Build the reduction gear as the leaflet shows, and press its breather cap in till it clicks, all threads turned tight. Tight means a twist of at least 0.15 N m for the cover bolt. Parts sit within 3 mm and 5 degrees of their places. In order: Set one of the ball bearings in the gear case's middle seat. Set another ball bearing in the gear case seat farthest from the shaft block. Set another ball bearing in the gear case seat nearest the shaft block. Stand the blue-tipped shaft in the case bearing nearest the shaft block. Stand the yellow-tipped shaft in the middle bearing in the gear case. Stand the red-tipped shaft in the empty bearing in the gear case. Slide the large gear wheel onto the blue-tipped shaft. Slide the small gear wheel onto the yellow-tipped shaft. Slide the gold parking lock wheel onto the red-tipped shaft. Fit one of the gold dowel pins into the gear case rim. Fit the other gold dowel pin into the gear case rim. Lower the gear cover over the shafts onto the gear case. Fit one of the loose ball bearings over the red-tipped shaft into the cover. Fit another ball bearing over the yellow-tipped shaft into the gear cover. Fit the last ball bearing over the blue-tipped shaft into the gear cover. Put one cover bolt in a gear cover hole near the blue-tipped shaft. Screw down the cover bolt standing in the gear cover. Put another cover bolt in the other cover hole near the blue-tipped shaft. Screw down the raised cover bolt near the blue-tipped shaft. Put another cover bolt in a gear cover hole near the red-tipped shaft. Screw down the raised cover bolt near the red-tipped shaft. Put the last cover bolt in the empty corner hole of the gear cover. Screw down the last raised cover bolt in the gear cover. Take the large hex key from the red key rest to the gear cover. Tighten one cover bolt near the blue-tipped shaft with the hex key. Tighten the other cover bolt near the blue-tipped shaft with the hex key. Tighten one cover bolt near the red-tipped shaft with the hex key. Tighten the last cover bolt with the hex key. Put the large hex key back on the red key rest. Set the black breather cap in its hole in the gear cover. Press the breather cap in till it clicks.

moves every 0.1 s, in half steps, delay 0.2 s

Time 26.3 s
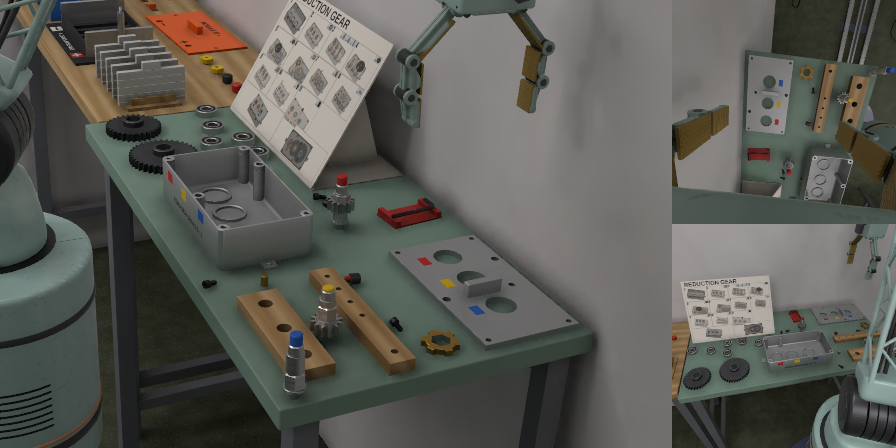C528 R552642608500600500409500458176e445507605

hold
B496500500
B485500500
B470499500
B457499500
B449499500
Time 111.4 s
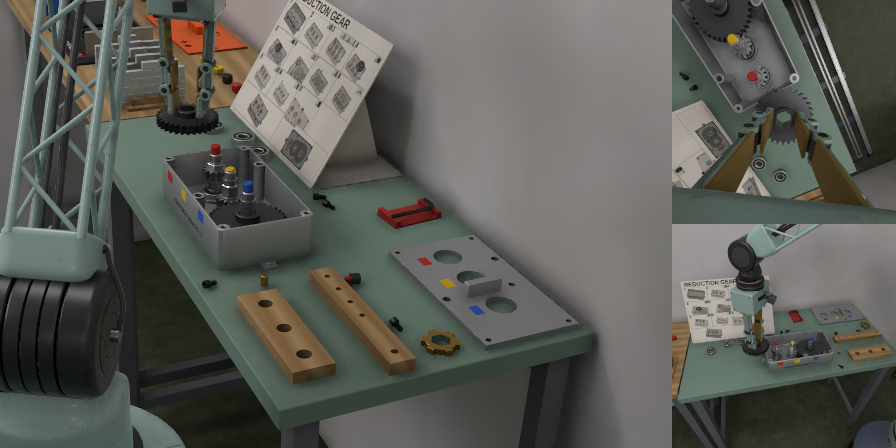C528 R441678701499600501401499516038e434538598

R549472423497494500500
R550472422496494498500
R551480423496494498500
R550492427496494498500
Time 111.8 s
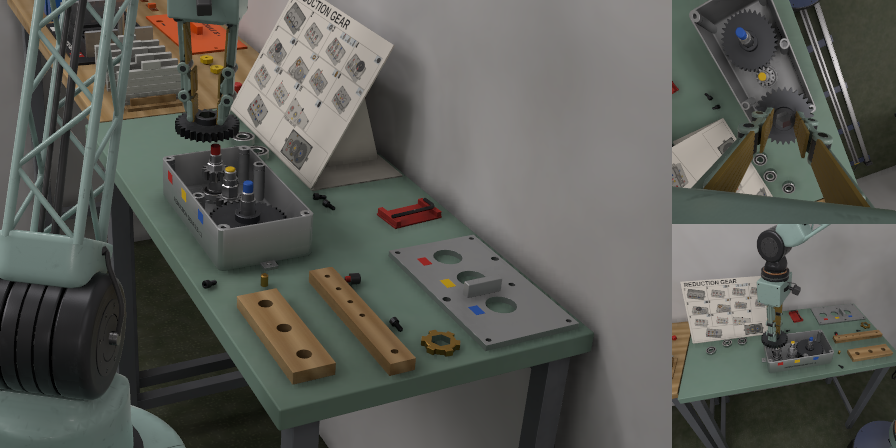C528 R452674683499600502401499511038e438529583

R538512442
R524526460496498498500
R511534481
R502528496
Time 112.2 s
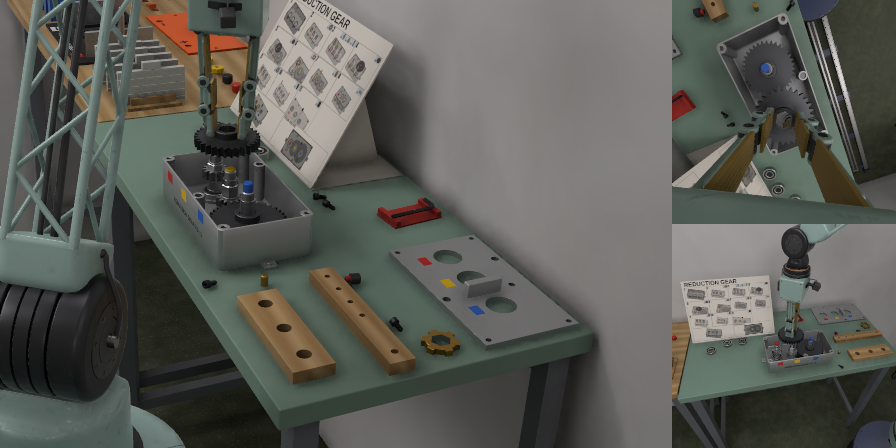C528 R462676668499600501400499507038e442524573

R501516502
R501506502
hold
hold
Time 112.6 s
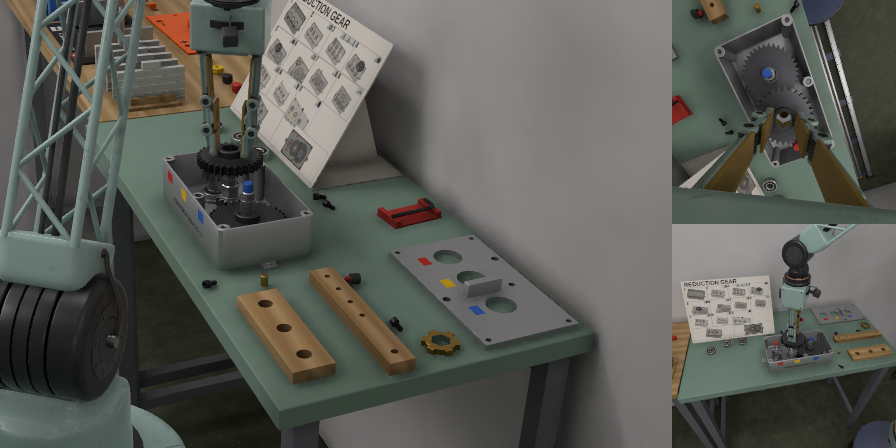C528 R462681668500600499400500507038e443525576

hold
hold
R500510500
R498526501
R498530501
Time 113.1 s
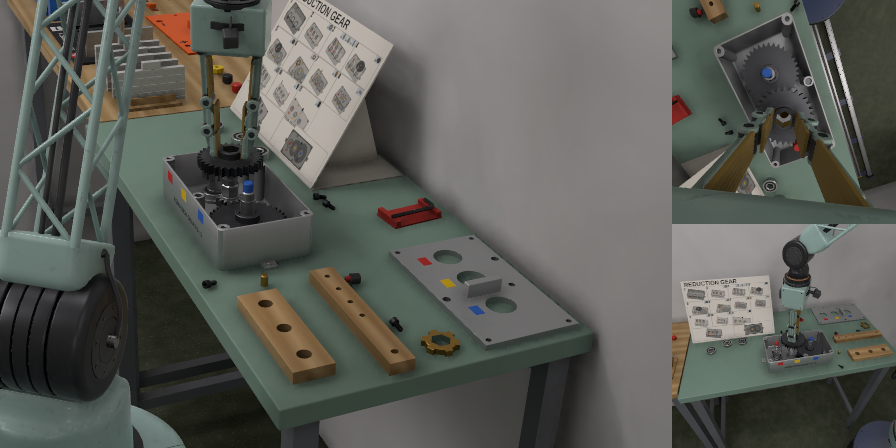C528 R462682668500600500400500507038e443525576

R499520498
R500510497
R500502500
R500496500
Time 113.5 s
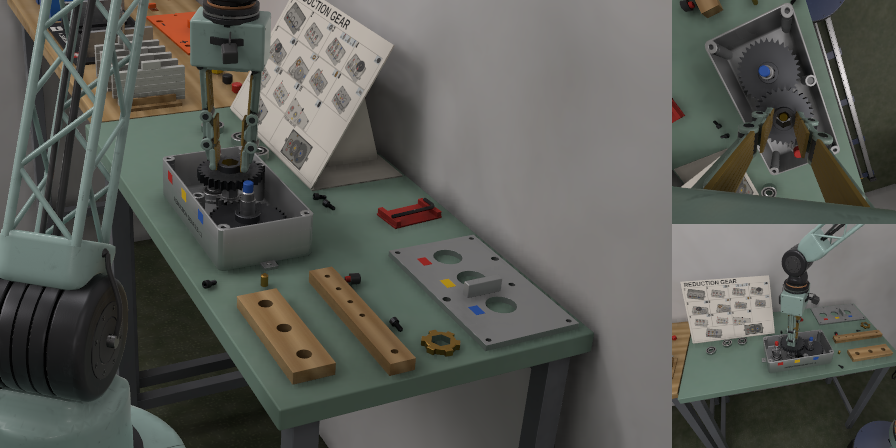C528 R462689668500600499400500507038e444528580

R500494500
hold
hold
R500496500
R500500500
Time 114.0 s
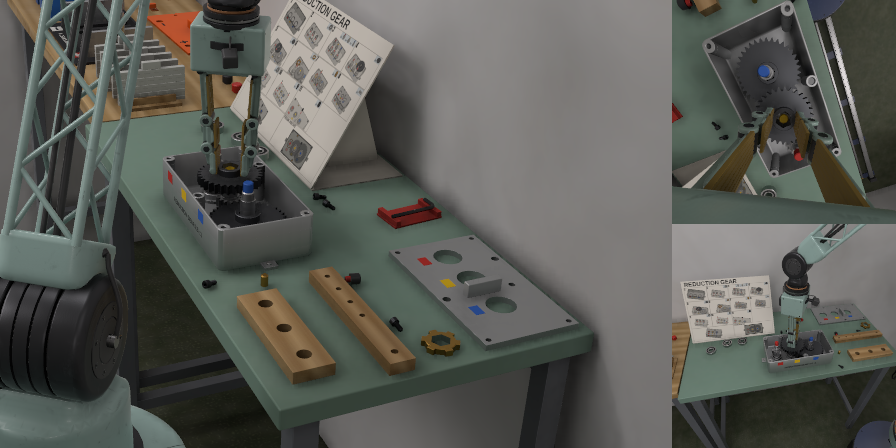C528 R462690668500600500400500507038e444528581

R500502500
R502502499
R502502499
R500504500
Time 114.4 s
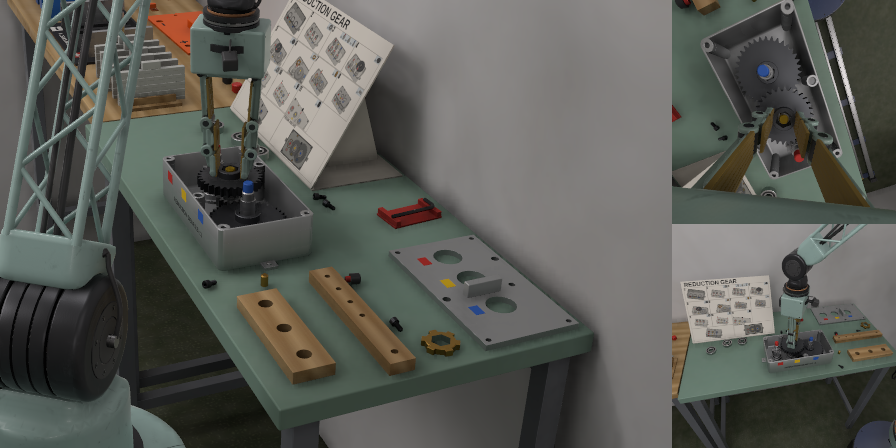C528 R462691668500600500400500507038e444528582

R500504500
R499504498
R499502498
R500502500
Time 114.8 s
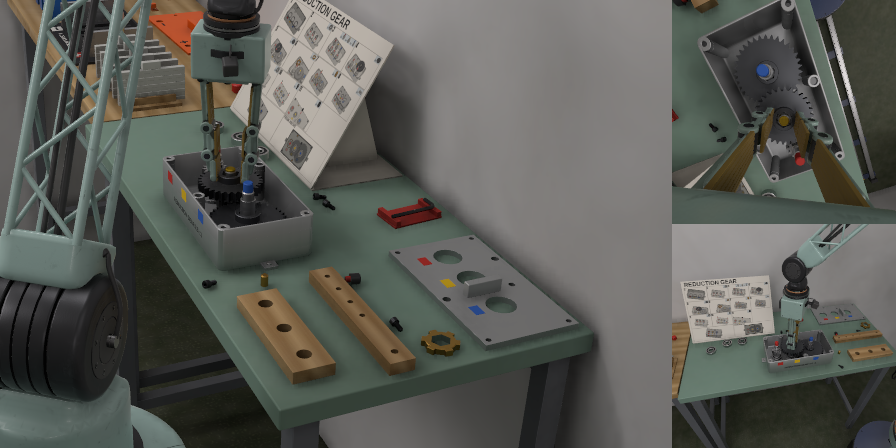C528 R462694668500600500400500507038e444529583

R500502500
R500502500
R500498500
R500498500
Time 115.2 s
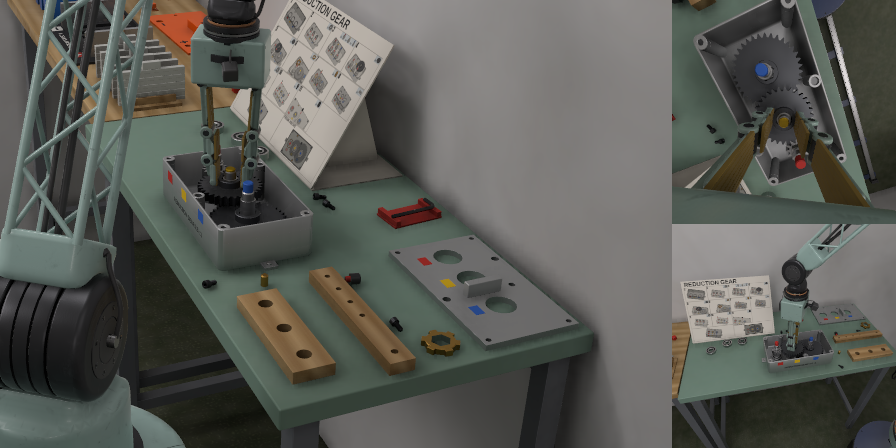C528 R462696668500600500400500507038e445530584

hold
R499496498
hold
hold
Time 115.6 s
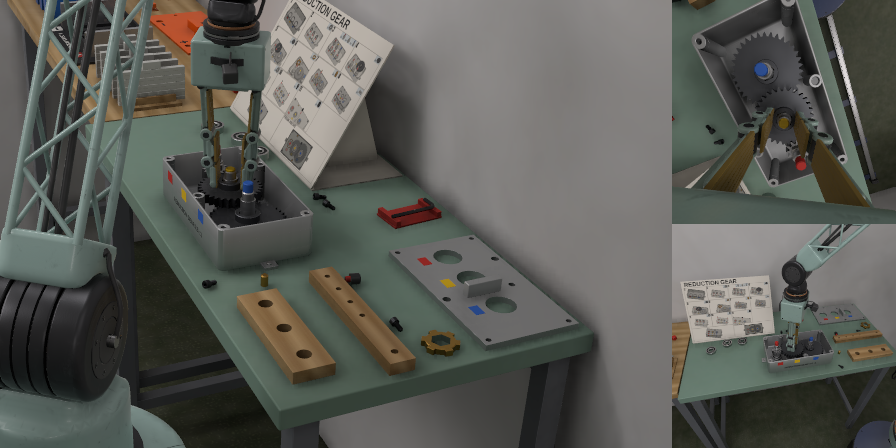C528 R462696668500600500400500507038e445530584

R500494500
hold
hold
hold
R500500500500500500527
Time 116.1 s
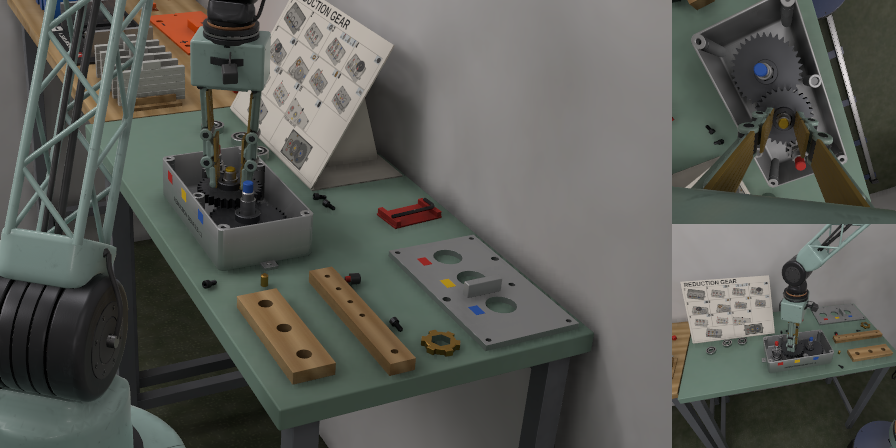C528 R462696668500600500400500507038e445530584

hold
hold
hold
hold
hold
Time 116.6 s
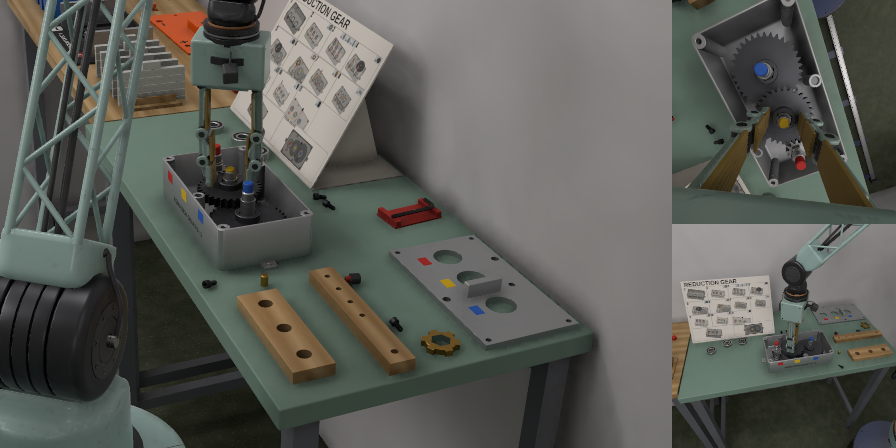C528 R462696668500600500400500507065e445530584

R500492500
R500470500
R503444495
R510422490
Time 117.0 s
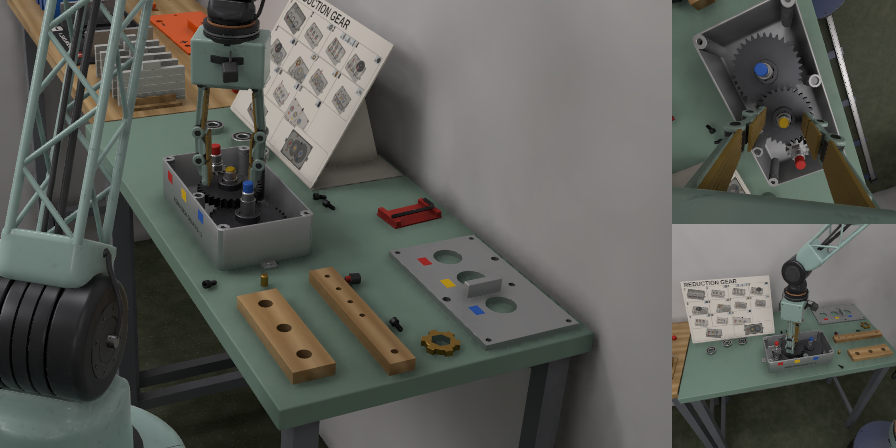C528 R462693668500600499400500507065e444529583

R523420477
R542438454
R560468437500502500500
R568498428
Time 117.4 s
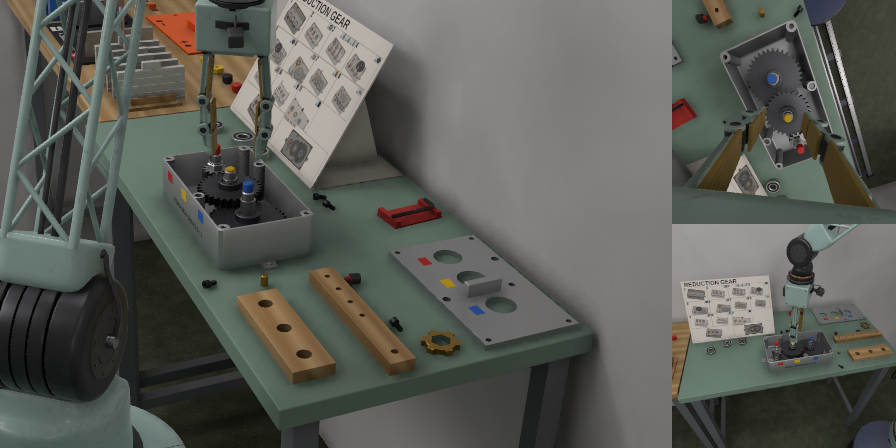C528 R467678662500600500400500507065e445523570

R570516424
R570522424
R570522424496502498500
R571524426
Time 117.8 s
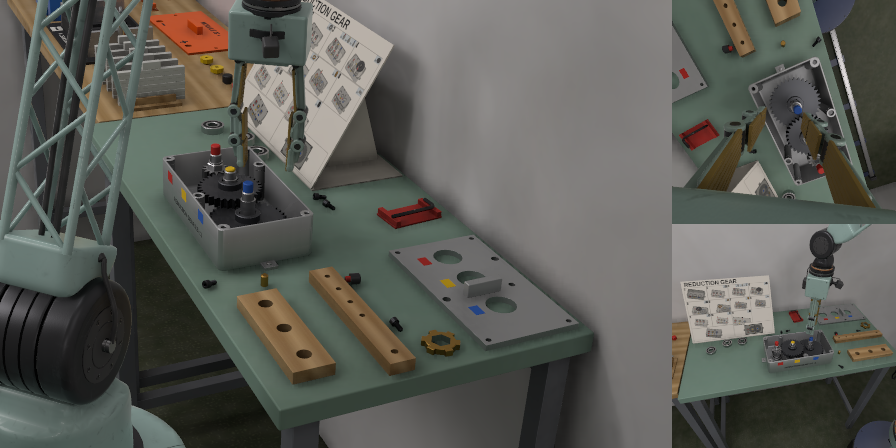C528 R482679646499600501400499508065e450519560

R571524426498502497500
R569524422
R570524424498502497500
R570524424
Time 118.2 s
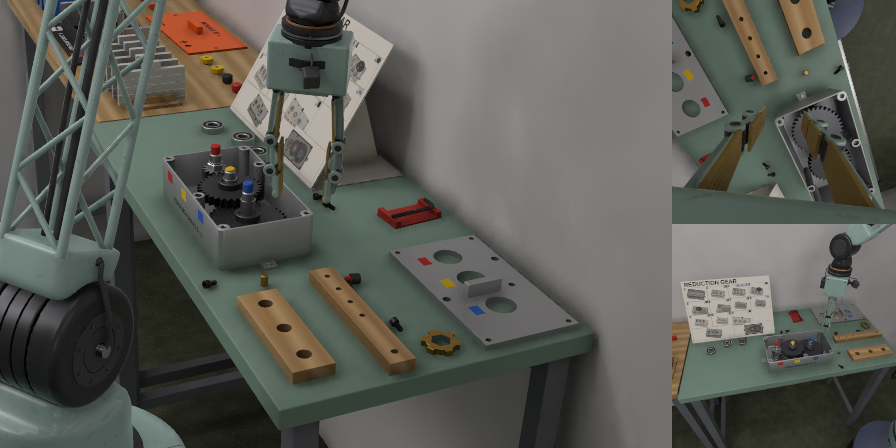C528 R497684630498600502400498509065e457518554

R570524424
R570524424496502495500
R570524424
R570524424
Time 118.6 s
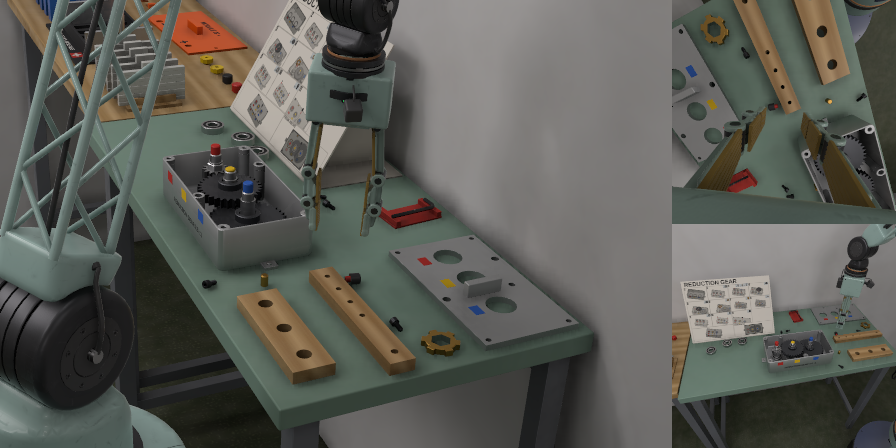C528 R513689613498600502401498510065e465518549

R571524426498502497500
R570524424
R570522424
R570524427495502497500
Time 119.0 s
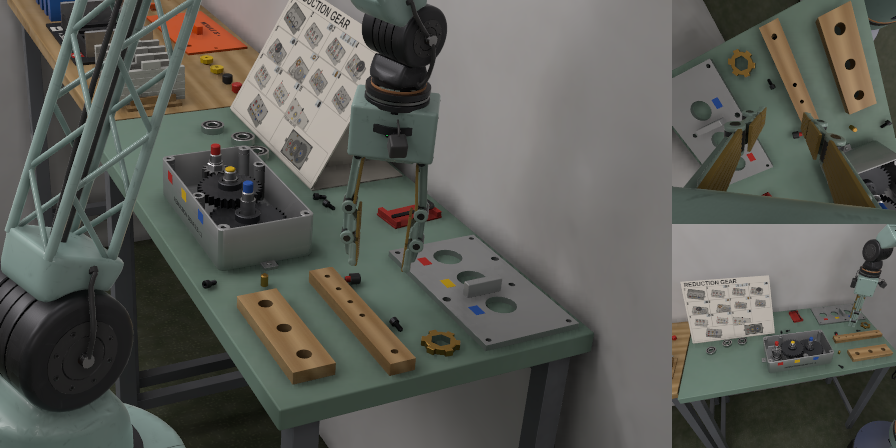C528 R526694599498600502401498511065e471519545

R565526431
R555524441
R544522452
R532522467
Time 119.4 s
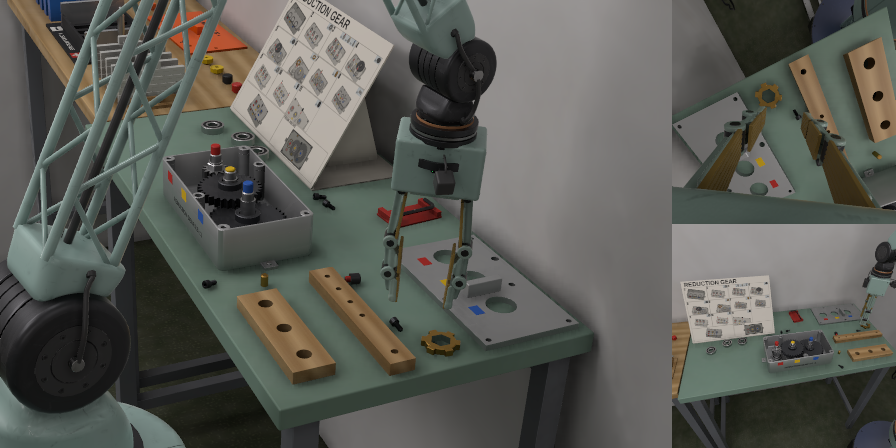C528 R542699582498600502401497512065e484522540

R519522479496500495500
R508516491
R503510498
hold
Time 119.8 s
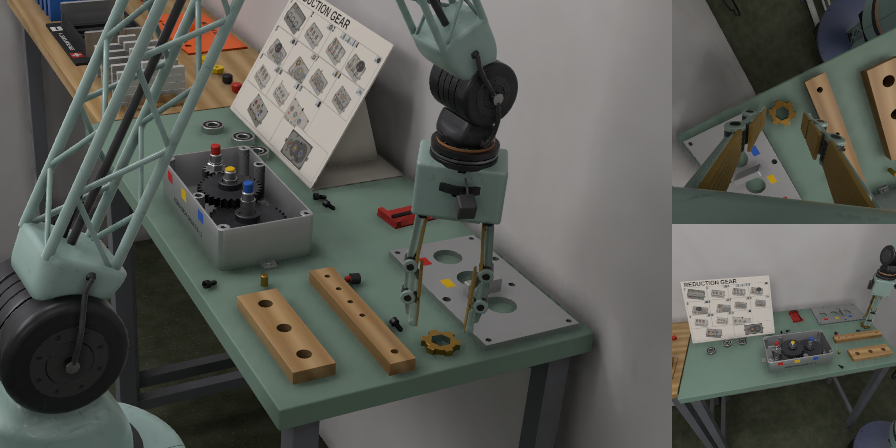C528 R546704577499600501401499513065e488523540

R500502500
hold
hold
R498516501
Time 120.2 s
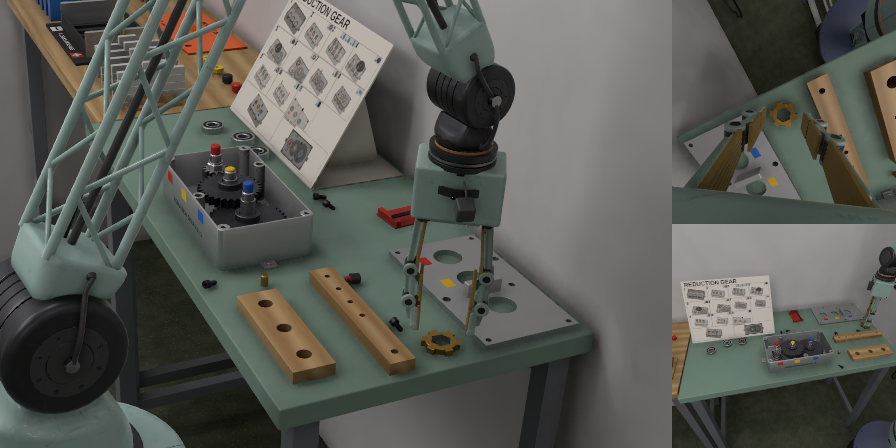C528 R547704577500600500401500512065e489524540

R501530502
R501534502
R499524498
R500514500
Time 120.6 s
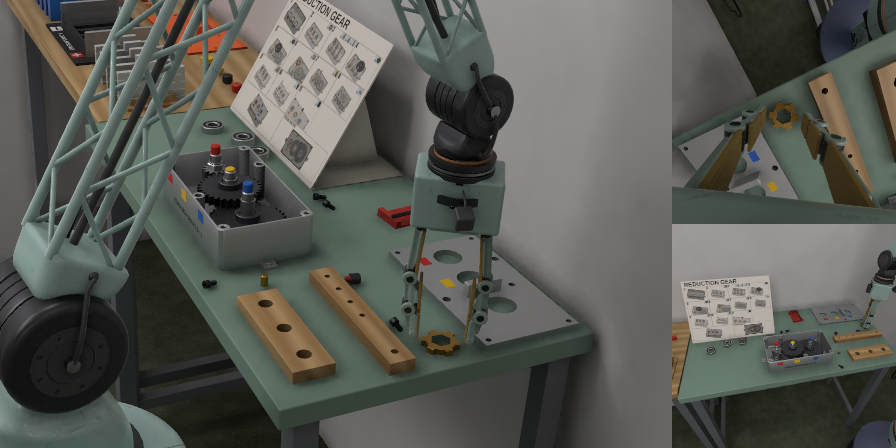C528 R547709577500600500401500513065e491525542

R501508502
R500504500
hold
hold
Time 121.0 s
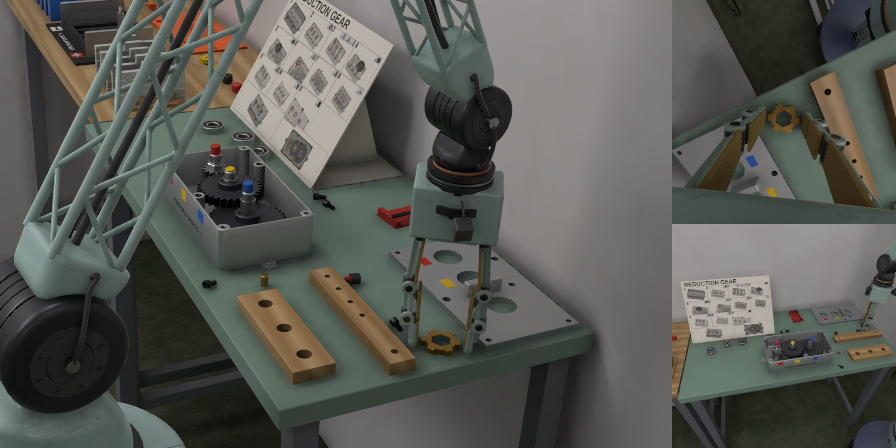C528 R547712577500600500401500513065e494527544

hold
R500500500500500500460
R500500500500500500460
R500500500500500500460
R500500500500500500460
